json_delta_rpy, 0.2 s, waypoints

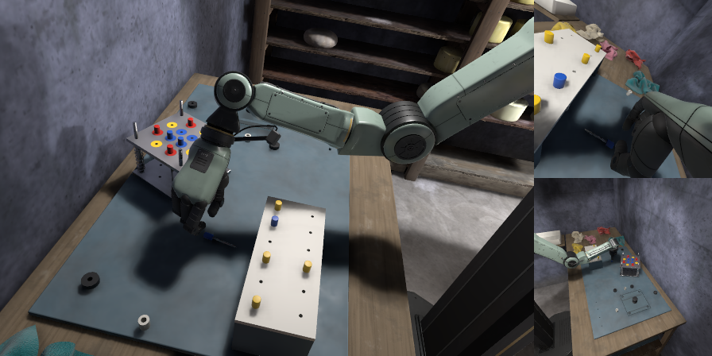R 688 201 942, 0 0 -100, 26 96 0, 10, tips 23 35 129, 24 77 130, 8 52 89, -13 49 80. Base. Camera 547 664 1493, 5 -75 -66, -98 -17 12

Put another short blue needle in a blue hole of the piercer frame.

{"arm": {"position": {"x": -0.4, "y": -0.9, "z": -20.1}, "rotation": {"roll": 0.0, "pitch": 0.1, "yaw": -0.4}, "grip": 0.10, "thumb": {"thumb_x": -0.4, "thumb_y": -0.1, "thumb_z": 0.0}, "index": {"index_x": 0.0, "index_y": 0.8, "index_z": 0.0}, "middle": {"middle_x": -0.7, "middle_y": 0.0, "middle_z": 0.0}, "ring": {"ring_x": 0.0, "ring_y": 0.0, "ring_z": 0.1}}}
